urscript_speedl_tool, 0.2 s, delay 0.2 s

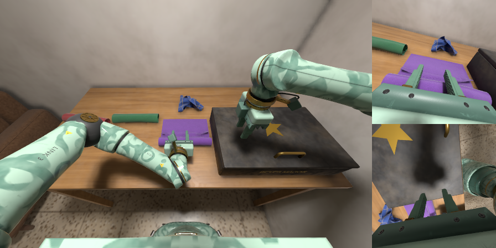R 197 344 263, 1 100 0, 0 0 -100, 40. L -28 468 335, 0 29 96, 100 0 0, 52. Base. Head 0 50. Camera 530, 0 77 64, 100 0 0

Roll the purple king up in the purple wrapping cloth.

speedl(in_tool([0.000, 0.000, 0.000, 0.00, 0.00, 0.00]), a=5) # right
rq_move(163) # right
speedl(in_tool([-0.021, 0.000, -0.004, 0.00, 0.00, 0.00]), a=5) # left
rq_move(135) # left
set_base([0.000, 0.000, 0.00])
set_head([0.00, 0.00])
